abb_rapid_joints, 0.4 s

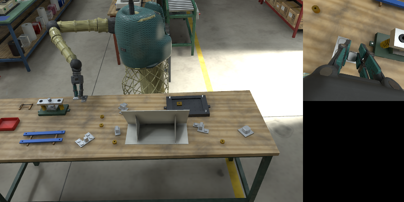R joints 100 41 67 120 61 47 56, 709 -14 102, 42 37 -83, 60 -80 -5, 26. Torso joints 696. Base. Camera 1465 1449 1276, -56 -52 -64, -64 76 -5
MoveAbsJ [99.9,41.1,67.2,120.2,61.3,47.1,55.7], vmax, fine, tool0;
g_MoveTo 25.6;
Set_torso [696.2];
Set_base [0.0,0.0,0.0];

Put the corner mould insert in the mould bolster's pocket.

MoveAbsJ [100.6,40.1,74.5,123.0,59.3,63.7,92.7], vmax, fine, tool0;
g_MoveTo 0.0;
Set_torso [695.3];
